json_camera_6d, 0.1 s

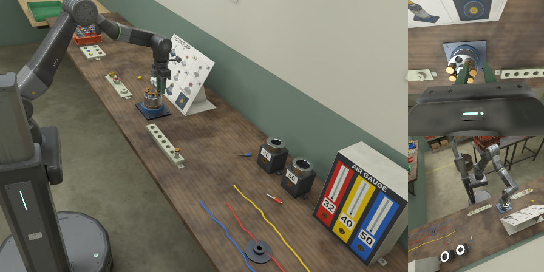R -208 -225 1610, -8 80 59, 54 53 -65, 32. Base. Camera 911, 8 -81 -58
{"arm": {"position": [-0.208, -0.225, 1.610], "rotation": [0.837, -0.263, 0.479, 0.540, 0.533, -0.652], "gripper": 0.032}, "base": [0.000, 0.000, 0.000]}

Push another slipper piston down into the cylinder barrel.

{"arm": {"position": [-0.210, -0.210, 1.621], "rotation": [0.838, -0.262, 0.478, 0.539, 0.528, -0.657], "gripper": 0.032}, "base": [0.000, 0.000, 0.000]}
